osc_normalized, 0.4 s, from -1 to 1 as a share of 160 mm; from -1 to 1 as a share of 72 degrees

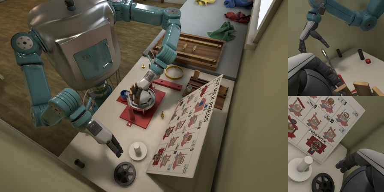R 587 -218 934, 0 0 -100, 98 17 0, 96, tips 15 -12 123, 21 105 125, 4 106 125. L 477 25 925, -26 -26 -93, -29 94 -18, 3, tips 16 -36 124, 21 -54 126, 4 -55 126. Base. Camera 862 -243 1482, -49 39 -78, 68 73 -6

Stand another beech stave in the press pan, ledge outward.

[0.000, 0.000, 0.000, 0.000, 0.000, 0.000, -1.00, 0.000, 0.000, 0.000, 0.000, 0.000, 0.000, 0.000, 0.000, 0.000, -0.001, -0.053, -0.031, 0.083, -0.002, 0.005, 1.00, 0.000, 0.000, 0.000, 0.000, 0.000, 0.000, 0.000, 0.000, 0.000, 0.000, 0.000, 0.000]
